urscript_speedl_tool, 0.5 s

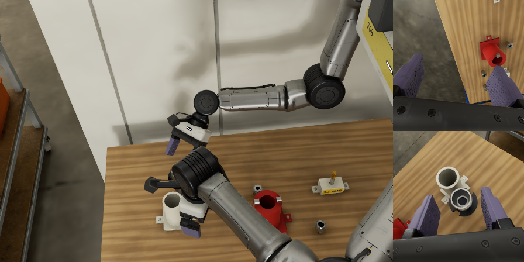R -121 1064 780, -48 61 -63, -80 0 60, 62. L -55 901 509, -3 100 6, 35 -5 94, 94. Base. Camera 1262, -5 77 63, 100 7 0

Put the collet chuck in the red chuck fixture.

speedl(in_tool([-0.052, 0.001, 0.087, 0.00, 0.00, 0.00]), a=5) # right
rq_move(87) # right
speedl(in_tool([0.000, 0.000, 0.000, 0.00, 0.00, 0.00]), a=5) # left
rq_move(0) # left
set_base([0.000, 0.000, 0.000])
